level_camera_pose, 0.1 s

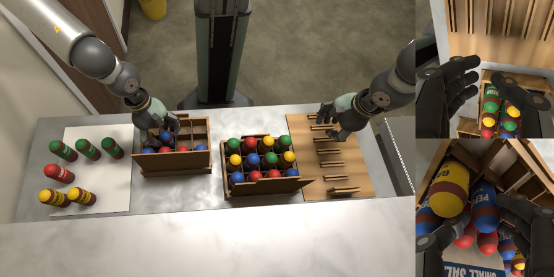R -123 657 290, 25 96 -15, 66 -5 75, 41, tips 0 -29 145, 23 22 146, 0 31 147, -23 24 146. L 348 598 295, -1 99 15, 5 16 -99, 15, tips 0 17 145, 23 -15 146, 0 -15 146, -23 -15 146. Base. Camera 769, 1 92 39, 100 -1 0
R469664322525596485566495575041t500500500i500500500m500500500r500500500 L587649324499599515505516401015t500500500i500500500m500500500r500500500 B500500500

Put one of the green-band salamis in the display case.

R469660322525596485566495575051t500494500i500509501m500505500r500507501 L587649324499599515506516401015
